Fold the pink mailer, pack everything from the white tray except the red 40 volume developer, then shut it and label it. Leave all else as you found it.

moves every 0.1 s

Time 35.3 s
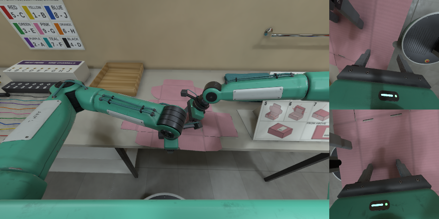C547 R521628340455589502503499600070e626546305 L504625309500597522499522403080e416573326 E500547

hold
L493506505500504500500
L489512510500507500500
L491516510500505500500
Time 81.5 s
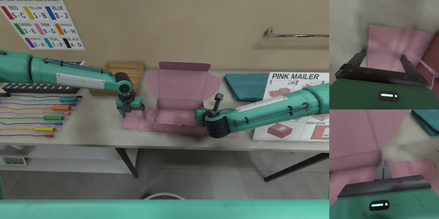C547 R548618353508553584600500491002e628548304 L457630348503600500600497491104e382534309 E500547

hold
hold
hold
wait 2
L501500499
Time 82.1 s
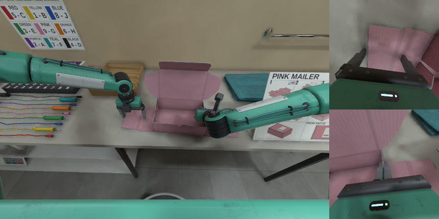C547 R548618353508553584600500491002e628548304 L457630348503600500599497490104e382534308 E500547

L503501499
L506501499
L509501499
L508500499
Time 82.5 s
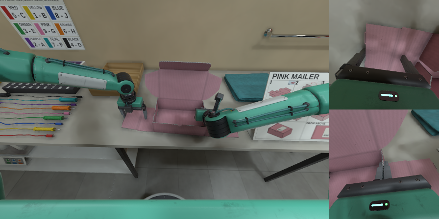C547 R549618353508553584600500491002e628548304 L459630348503600500600497491105e383534309 E500547

hold
hold
L504498499
L505495499
L505492500
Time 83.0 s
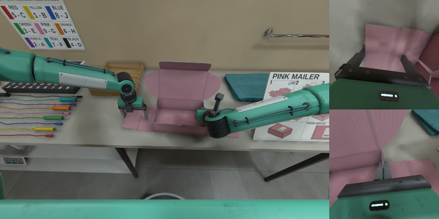C547 R549618353508553584600500491002e628548304 L460629347503600500600497491106e384533309 E500547

L505491500
L506489499
L507487499
L508485499
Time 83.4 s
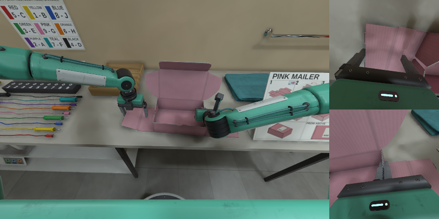C547 R549618353508553584600500491002e628548304 L461625347503600500600497491105e384531309 E500547

L509485499
L510485499e504492500
L511485499e505491500
L513485499e507492501
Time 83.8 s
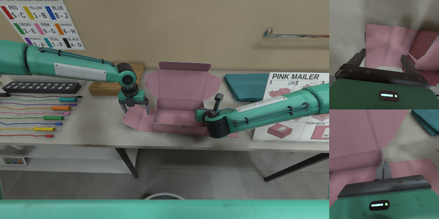C547 R549618353508553584600500491002e628548304 L463619347503600500600497491105e385528308 E500547

L515486499
L516487498
L516489498
L511494499
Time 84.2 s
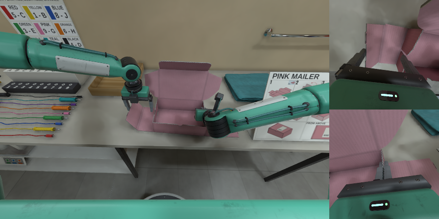C547 R548618353508553584600500491002e628548304 L469613346503600500600497491105e389525309 E500547

hold
hold
hold
L494503501
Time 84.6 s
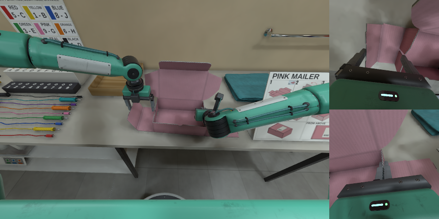C547 R548618353508553584600500491002e628548304 L470613346503600500600497491104e389525310 E500547

L486505502500500499485
L481504503500500500500
L481500503500501501469e488501493
L478498503e488498491
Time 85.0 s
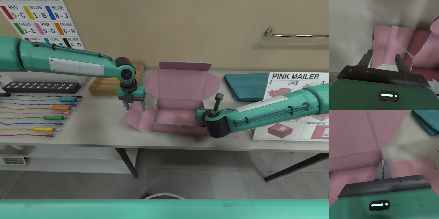C547 R549618353508553584600500491002e628548304 L462614347502600500599498490064e384526307 E500547

L474498503500500501469
L472500502500500501500
L474503502500500501470
L475506503
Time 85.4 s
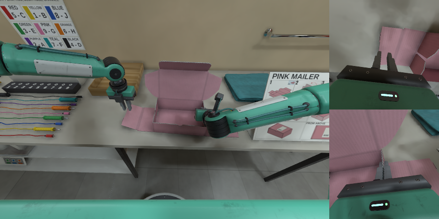C547 R549618353508553584600500491002e628548304 L450615348501600500599499490013e377527302 E500547

L477509503500500501482
L482516502
L488523502e496511501
L494524501e500509504
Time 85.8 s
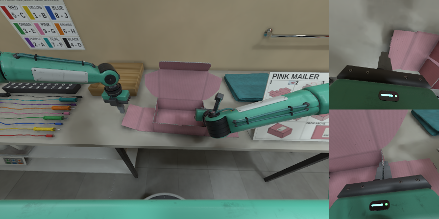C547 R549618353508553584600500491002e628548304 L443622349501600500600499490000e372531300 E500547

L499520500e502508505
L505510499500500499500e504505505
L509501499500500497500
L511492499500500492500
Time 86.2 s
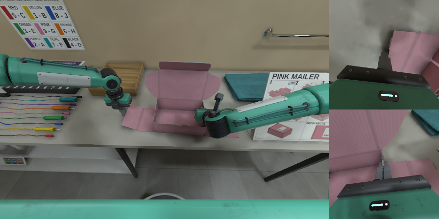C547 R548618353508553584600500491002e628548304 L445626349504600500599496490000e373533301 E500547

L512486498499500487500
L517484497497500478500
L521484497497501471500
L524484497497501469500e476529482
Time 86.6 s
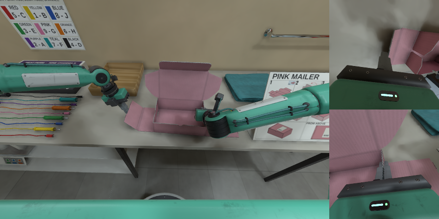C547 R549618353508553584600500491002e628548304 L451620348531595497595469491000e364540295 E500547

L525483498497500470514e482527486
L525485498497500472510
L521489498497500475533
L519495498498500479500
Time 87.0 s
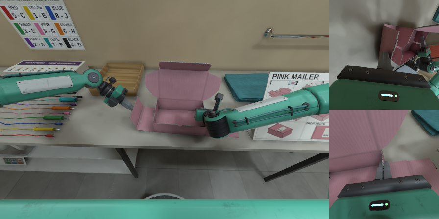C547 R549618353508553584600500491002e628548304 L461614348568573493573432493009e358551290 E500547

L519498498499500483540
L522500498499499486536
L525501498500498489539
L529500499502496492500e505506508
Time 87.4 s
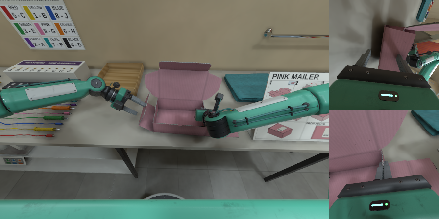C547 R549618353508553584600500491002e628548304 L469614347580560494560420494077e357560290 E500547

L530498499504495496506
L529497500505494501500
L527496501506493505491
L525495502507492508500
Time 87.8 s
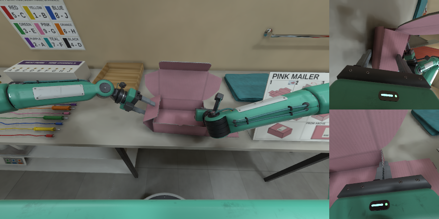C547 R549618353508553584600499491002e628548304 L481613347580560505560420494074e362555295 E500547

L522495501507493510490e526448519
L520497501507494512500e537434520
L518499501507494515489e547429519
L514502501507495515500e550436514
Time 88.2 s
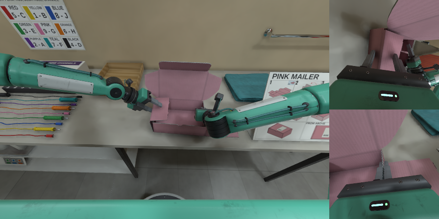C547 R549618353508553584600500491002e628548304 L489612348566572521575434492054e376530303 E500547

L509502502506496514500e543453509
L504503501504497509500e525477505
Le509494503
hold
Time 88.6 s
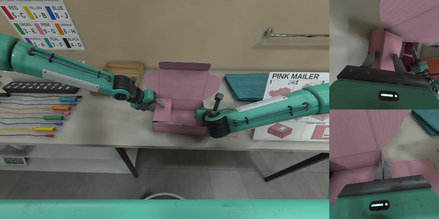C547 R548618353508553584600500491002e628548304 L491612348557577527581443491053e387518305 E500547

L500501501
L501501501500500501500
L501504501501499506500e508501505
L501507502503498512497e513502509
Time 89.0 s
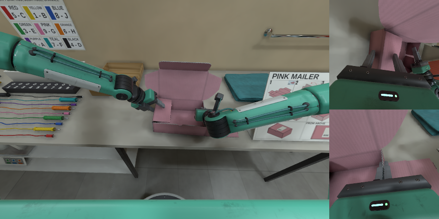C547 R548618354508553584600500491002e628548304 L491613348553580528585447491052e388517306 E500547

L501510502506497519500e520504514
L501511503508497523497e528504517
L501513503508498524500e539497517
L500514502506498524496e543496516
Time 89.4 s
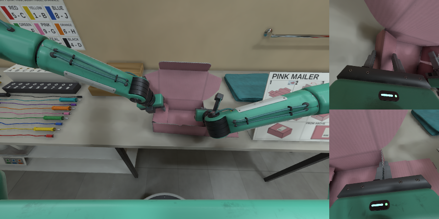C547 R548618353508553584600500491002e628548304 L491618350525589538597478490044e399518312 E500547

L498515501505499521500e540498514
L496517501503500516493
L494515501501500511500
L492511501500499506472e505509505
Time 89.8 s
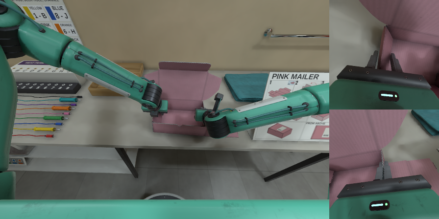C547 R548618353508553584600500491002e627548304 L489623350506591542599498490037e412517316 E500547

L493503500500500503500e496507502
L494499500
L498498500
hold
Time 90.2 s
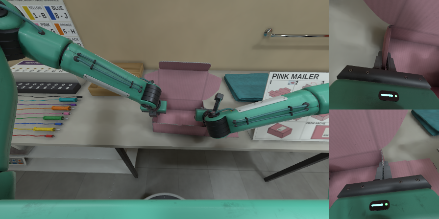C547 R548618353508553584600500491002e627548304 L487624350504591542600500491012e411519316 E500547

hold
hold
hold
hold
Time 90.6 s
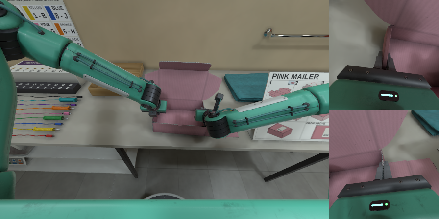C547 R548618353507553584600500491002e628548304 L487623350504591542600500490011e411519316 E500547

R501507499497500500500 L499505499
R501504498496500500500 L499511499e495517506
L499514499500500500500e493522507
R501503499496501500500 L499516499e495522507
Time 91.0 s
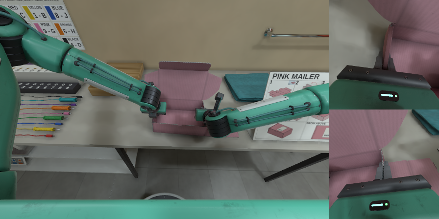C547 R548618353507554584600500491002e628548303 L487626350504590543600500491010e409522317 E500547

L500515499
R501503499 L500515499
L500515499
hold
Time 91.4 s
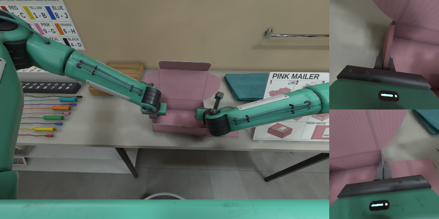C547 R548618353508555583600500491002e628547304 L487627350503591541600501491009e408525319 E500547

hold
L500512500
L500514500
L500516500
L500517500
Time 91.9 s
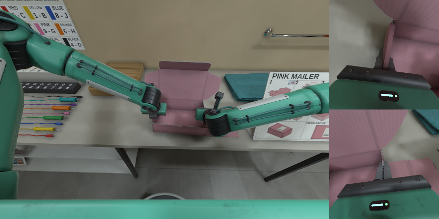C547 R548618353507555583600500491002e628547304 L487628350503591540600500491009e408525319 E500547

L500518500
hold
L500518501
L500518501
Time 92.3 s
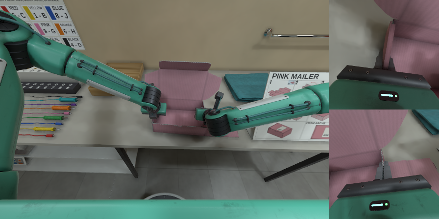C547 R548618354507555583600500491002e628547304 L487628350503592539600500491010e408526319 E500547

hold
hold
hold
hold
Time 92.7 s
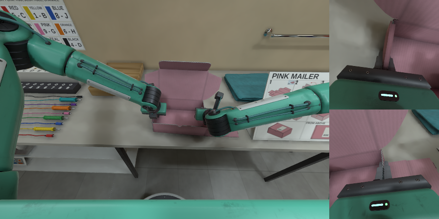C547 R548618354507555583600500491002e628547304 L487628350503592539600500491009e408526319 E500547

R501502498 L500510500504501499495
R501501497 L499504499504501499495
L500502498504501499495
hold
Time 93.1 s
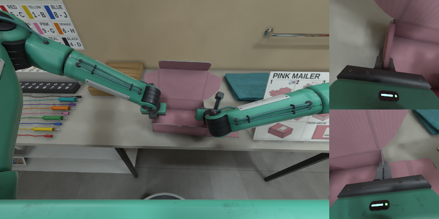C547 R548617353507555583600500491002e628547303 L487627349503592539600500491009e408525318 E500547

hold
hold
hold
hold
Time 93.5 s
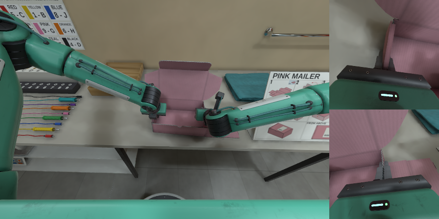C547 R548617352508556583600500491002e628547303 L487628348503592539600500491009e408525318 E500547

B500504500
B502515500
R499501499 B503531500
B505545500
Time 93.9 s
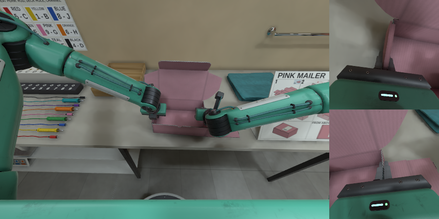C547 R547617352507556583600500491002e628547303 L486628348503592539600500491009e408526318 E500547

B505554500
B506555500
B505550500
L501502501 B504540500
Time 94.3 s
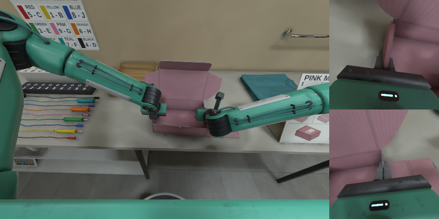C547 R549617352508556582600500491002e631547302 L487628348503592539600500491009e411525318 E500547

B502526500
B501511500
hold
hold
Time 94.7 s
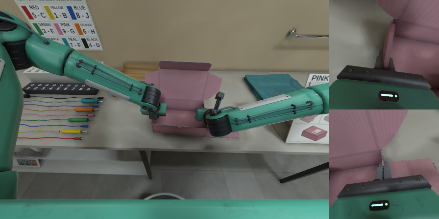C547 R548617352507556582600500491002e628547303 L487628348503592538600500491009e408525318 E500547

hold
hold
R499502500500500500500 L499505500500500500500
R499504499 L499509500
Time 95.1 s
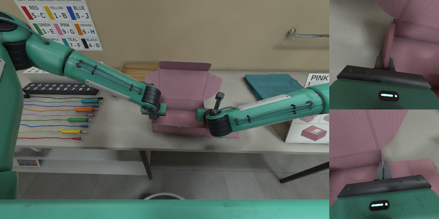C547 R549618352507556583600500491002e628547303 L487628349503592538600500491009e408526318 E500547

R499505499 L499510500
hold
hold
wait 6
R500500500500500500500
